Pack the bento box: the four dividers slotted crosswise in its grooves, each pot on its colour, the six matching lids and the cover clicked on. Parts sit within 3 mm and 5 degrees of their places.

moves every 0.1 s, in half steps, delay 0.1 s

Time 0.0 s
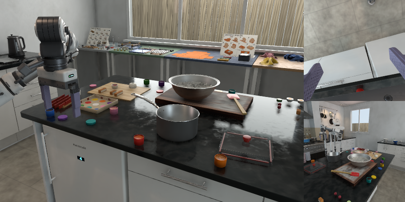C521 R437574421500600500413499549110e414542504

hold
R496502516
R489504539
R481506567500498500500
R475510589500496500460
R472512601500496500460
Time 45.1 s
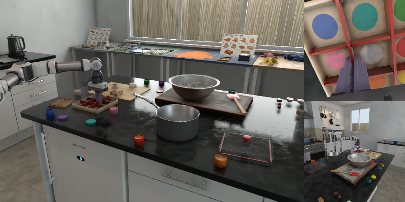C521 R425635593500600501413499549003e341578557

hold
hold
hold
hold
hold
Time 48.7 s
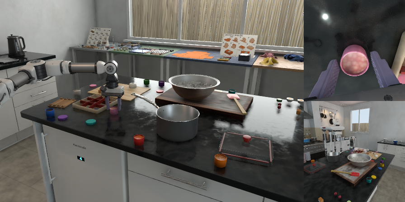C521 R450634567500600500401500517046e360575556

hold
hold
R500500500500500500495
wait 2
R500482500500498500500
R498464501500494500500
R497448503500488500500
R494442508500482500500
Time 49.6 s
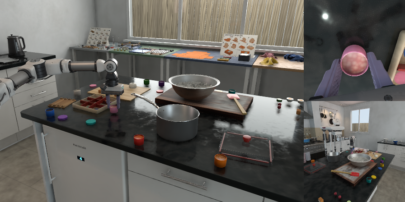C521 R450629567500600500401500514042e359572555

R482452522500478500500
R468468539500476500500
R454482556498474501500
R445492565498470501500
R445504565500470500500
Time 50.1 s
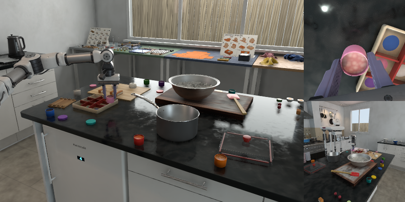C521 R443619575500600500400500495042e355568555

R450510561502474499500
R462512547500482500500
R476512530500488500500
R489508512
hold
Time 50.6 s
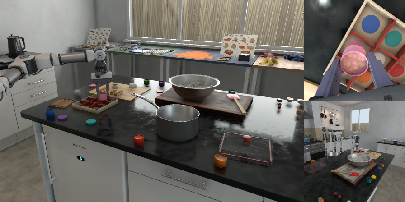C521 R432621589500600499403500474042e347569556

hold
hold
R502516499500498500500
R502534499
R502542499
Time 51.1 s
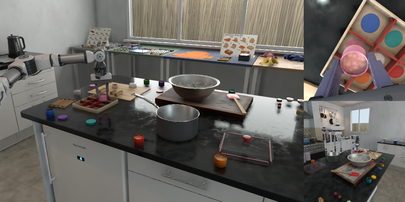C521 R431624589500600500404500473042e347570556

R500538500
R500530500
R500520500500500500520e503518503
hold
R500502500
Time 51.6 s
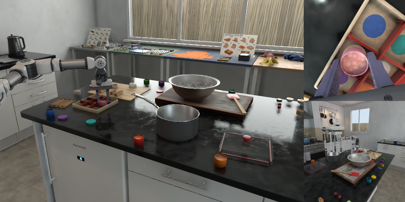C521 R432632589500600500404500473042e346575557

hold
hold
hold
hold
hold
R500498500
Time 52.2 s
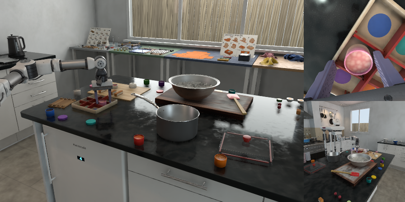C521 R432632589501600500404501473062e347576557

R501492498
R501478498
R500466500
R500460500
R500460500500502500460
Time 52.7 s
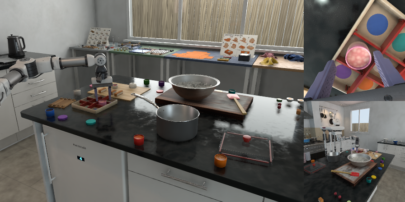C521 R432627589500600500404500473062e347573557

R499474509500514500460
R495490516500528500460
R493498519500536500500
R495498518500536500469
R496498516500536500500
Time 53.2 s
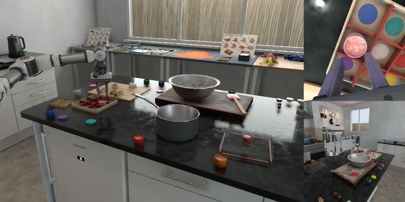C521 R431622592500600500400500493028e348571556

R495498516500536500500
R494498514501536502500
R494498514501536502500
R496498516502536499500
R495498518502534499500
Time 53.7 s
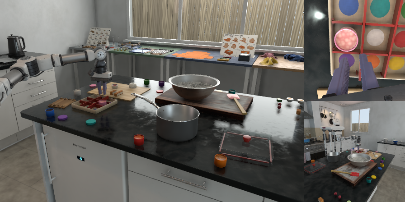C521 R430621596500600500404500527019e349571556

R493498519500534500500
R493498519500534500500
R495500512500522500500
hold
R500500500
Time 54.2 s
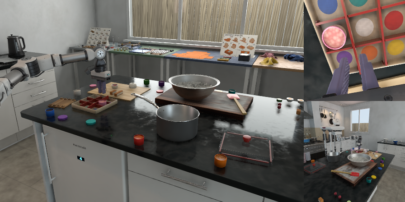C521 R428621600500600500414500551019e349572557

hold
R501502502
R505516511505500496500
R512532519509500495500
R512540519509498495500
R509542514509500495500
R502538508507500496500
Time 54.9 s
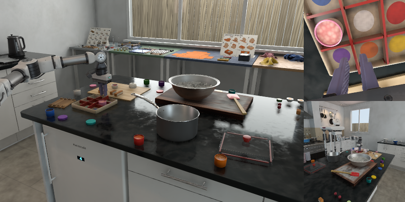C521 R430627603503600505414500551019e350575557

R501530502
R502518499
hold
hold
R500498500500500500482
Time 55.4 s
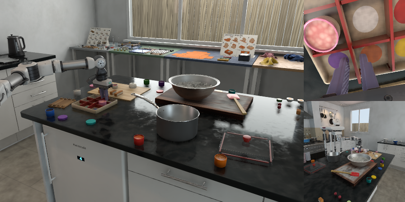C521 R431633604504600508414500551019e348578557

hold
hold
hold
hold
hold
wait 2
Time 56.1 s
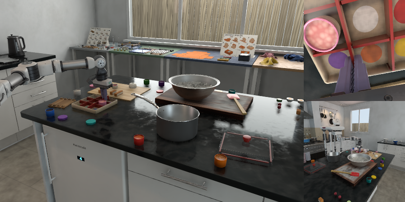C521 R431633604504600508414500551003e348578557

R500504500498500501500
R500506500496500501500
R500508500495500504500
R498508501495500504500
hold
R500502500
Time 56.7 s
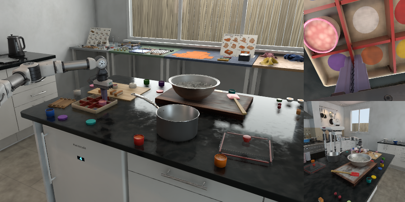C521 R431635604502600504414500551003e350579557

hold
hold
hold
R500504500498500501500
R500508500495500504500
R500510500495500504500
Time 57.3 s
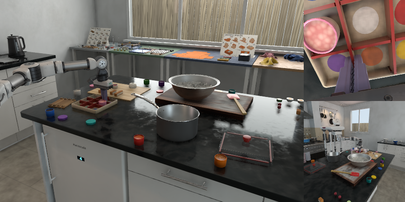C521 R431635604502600503414500551003e351579557

R501510502
hold
R501506502500500500515
hold
hold
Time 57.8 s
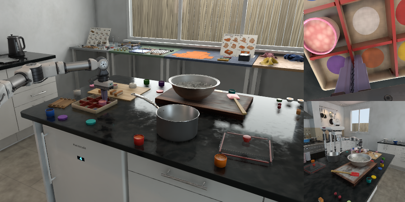C521 R431636604500600501414500551003e353580557

hold
R500502500
hold
hold
hold
R500474500500500500540
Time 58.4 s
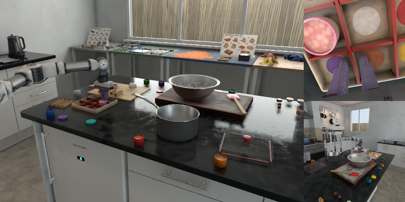C521 R431637604500600501414500551018e353580557

R500450500500500500540
R502438493500500500540
R509442483500500500540
R521454458
R531466432
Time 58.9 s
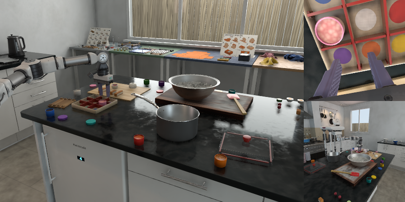C521 R432625602500600501414500551051e353574556

R541474414
R543478407
R544482405
R544484403498500501500
R545486402
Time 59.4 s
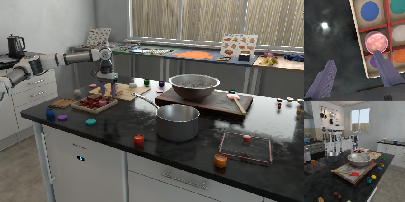C521 R442618580500600501414500551062e355569556

R546488404
R546490404
R545490402
R545494402
R546496404
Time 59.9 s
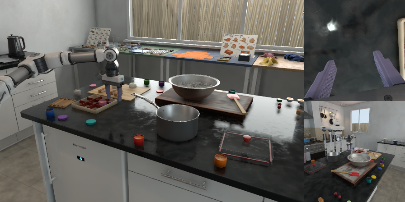C521 R454615554500600501414500551062e364566553

R544498405
R544500403
R545502402
R545504402498498501500
R545506402
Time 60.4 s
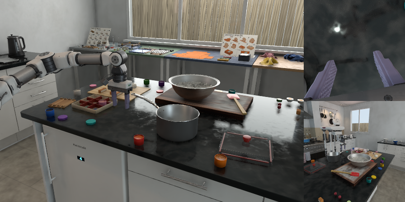C521 R466615528500600501414500551062e378565548

R546508404
R546510404
R546512404
R544516405
R541516410
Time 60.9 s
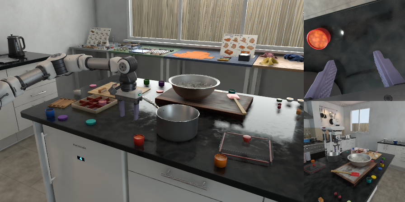C521 R479617501499600500413499550062e396565538

R534514427
R525510446
R512506471
R503502491
hold
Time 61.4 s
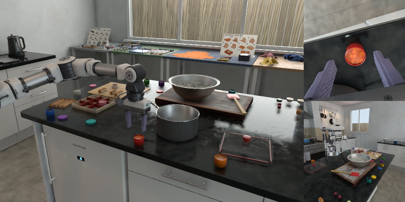C521 R486620484500600500413499550062e408566528

hold
R505518511
R510536520
R510546520
R507546510
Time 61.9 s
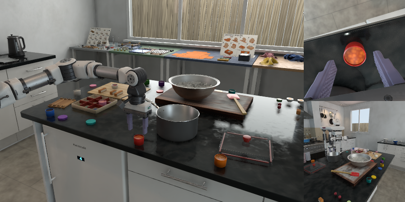C521 R488625487500600500413500550062e408568529

R503542503
R501534502
R500520500
R500506500
hold
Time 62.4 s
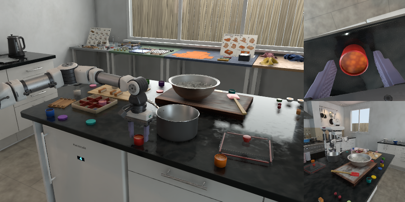C521 R489634488500600500413500550062e408573530

R500500500500500500476
hold
hold
hold
hold
hold
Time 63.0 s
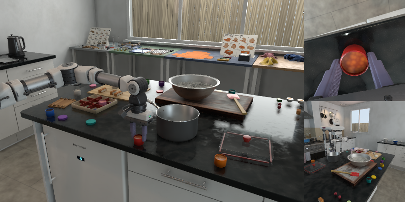C521 R489634488500600500413500550043e408573530

hold
R500498500500500500495
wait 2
R500500500
R500498500
R500480500500498500500
R499458502500496500500
R494442508500494500500
R485436519500492500500
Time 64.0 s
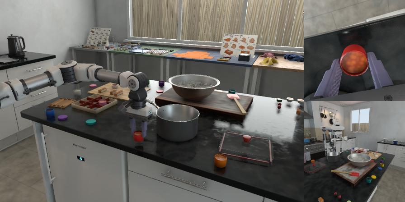C521 R488628488500600500412500548043e408571530

R467446543500490500500
R452462567500488500500
R442472583500486500500
R437478588500484500500
R435482589500484500500
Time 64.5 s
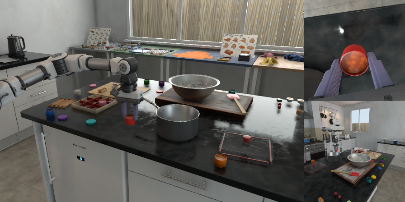C521 R475616506501600500407501537043e391564541

R435486589501484502500
R437488588499484502500
R437488588498484501500
R435490589500484500500
R435492589501482502500
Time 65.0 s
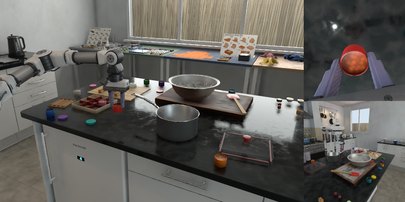C521 R460612528500600499403501524043e374562549

R435496589501482502500
R435496589500482500500
R435498589500482500500
R435500589500484500500
R435502589501484502500
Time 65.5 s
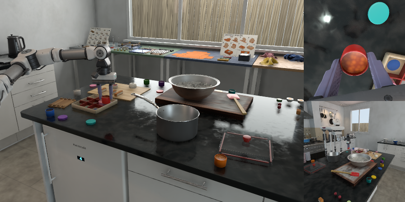C521 R442611552500600499400500507043e354563554

R435504589501482502500
R435506589500482500500
R435508589500484500500
R436510591500486500500
R437512588500486500500
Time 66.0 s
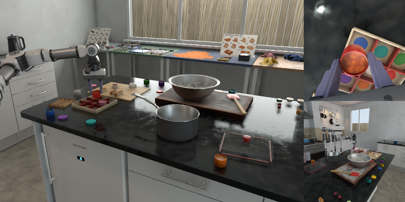C521 R424613576500600499400500492043e338565555

R437512588502486499500
R436514586502486501500
R441516581501486502500
R448518570500488500500
R465526548500492500500
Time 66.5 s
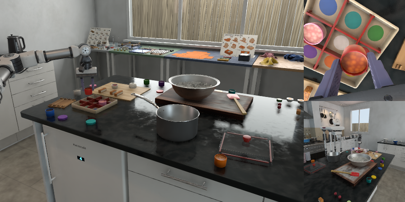C521 R408617599500600499402500479043e330568555

R482530524
R494520508502498499500
R499506502
R500500500500500500500
R502500499
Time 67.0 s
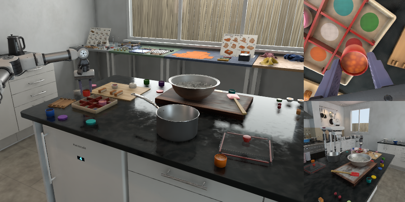C521 R404621604500600499403500476043e328571555

hold
hold
hold
R500516500500498500500
R500534500
R500544500
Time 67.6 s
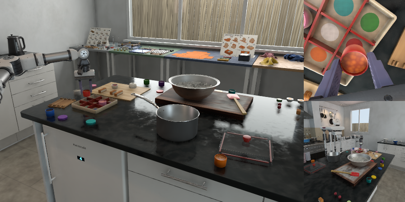C521 R404623604500600499403500475043e328571555

R500542500
R500532500
R500522500500500500520
R500510500
hold
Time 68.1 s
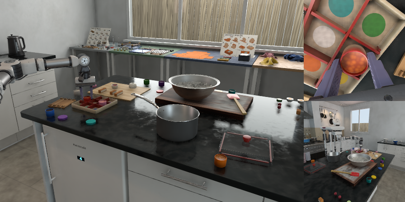C521 R404632604500600499403500475043e328576556

hold
hold
hold
R500480500
R498458499
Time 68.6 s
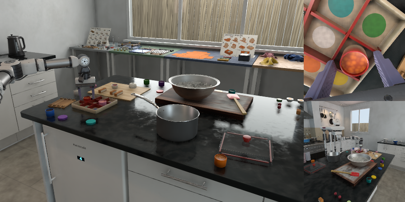C521 R404633604500600499403500475062e328576556

R490452488
R480462475
R464470457500502500500
R450474438500504500500
R440480426500504500500
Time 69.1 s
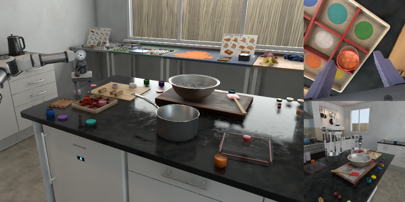C521 R400623599500600499403500476063e322570554

R437484423500504500500
R436488421500504500500
R436492419500504500500e420498458
R436496419e426502456
R436500421498504501500e429504453
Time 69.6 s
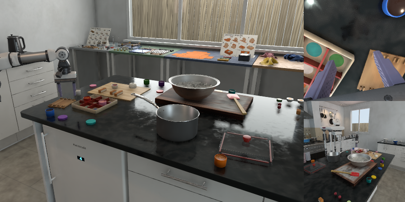C521 R383619578500600500402500479063e299568544

R437506423e432506450
R442508426500502500500e436510448
R452508439500502500500
R464508457
R480506477498502501500
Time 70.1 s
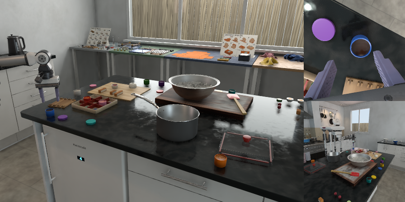C521 R368620559500600501402501482063e281569530

hold
hold
R500500500
R501504502
R501518510
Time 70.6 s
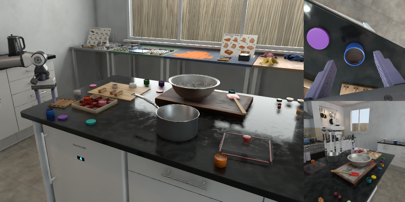C521 R365620556500600500402500483063e279570528

R501534518
R501546518
R502548512
R502542506
R501532502
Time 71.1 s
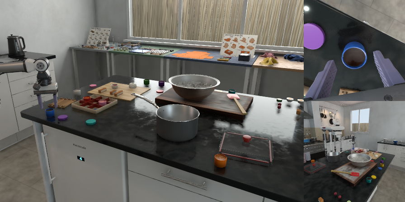C521 R365630559500600500402500483063e279575530

R502518499
hold
R499500498
R498500499500500500476
hold
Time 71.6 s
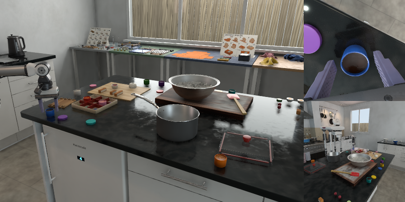C521 R365634559500600500402500483063e279577530

R500500500
hold
hold
hold
hold
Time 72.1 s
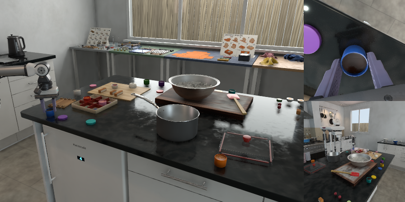C521 R365634559500600500402500483041e279577530

hold
R500480500500500500496
R502458499500498500500
R507442502
R521436506
R548446514500498500500
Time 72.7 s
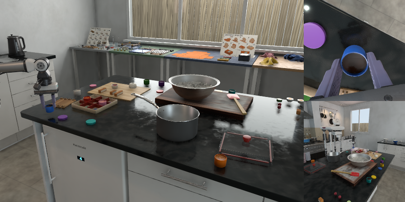C521 R366626559500600500402500482041e280573530

R578462522500496500505
R598476526
R606484530500498500500
R607490530500496500500
R607496530500496500500
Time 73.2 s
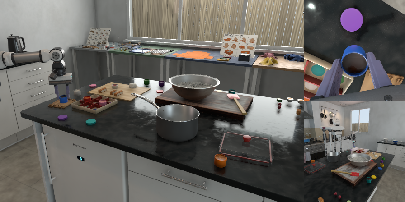C521 R387616565500600500402500480041e299566543

R607502530499496498500
R606508530
R597512529502498499500
R580516524502498499500
R553524515
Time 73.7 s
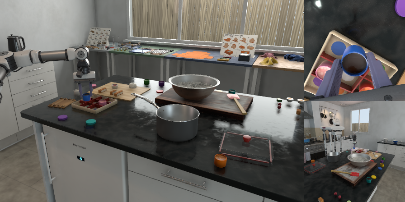C521 R415617573500600499403499476041e327565554

R524530509
R507520504
hold
hold
R498500501500498500500
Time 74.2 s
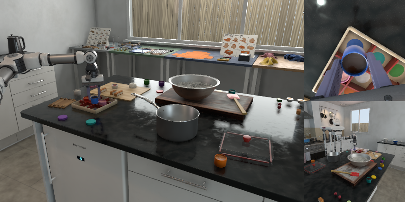C521 R423622575500600500403500476041e334568555

hold
hold
R500518500
R500534500
R500540500
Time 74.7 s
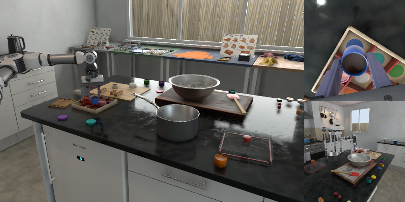C521 R422623575500600500403500475041e334568555

R500538500
R500530500
R500520500500500500522
hold
R500502500
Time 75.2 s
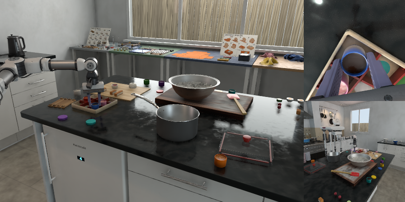C521 R422632575500600500403500475041e334573556

hold
hold
hold
hold
hold
R500476500
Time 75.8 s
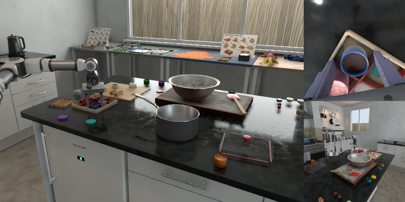C521 R422633575500600500403500475063e334573556

R500448500
R500420500
R500406500
R500398500
R500402500
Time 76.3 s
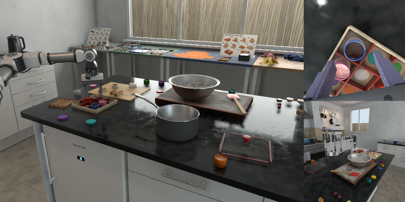C521 R422617576500600500403500475063e334565555

R500420500
R500442500
R500468500
hold
hold
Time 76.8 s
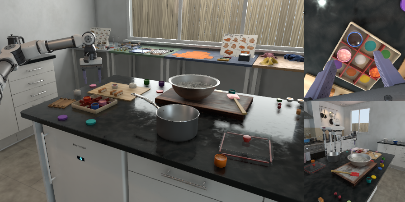C521 R423598575500600500403500475063e336556553

hold
hold
B501500499
B506501493
B516502480
B528503466
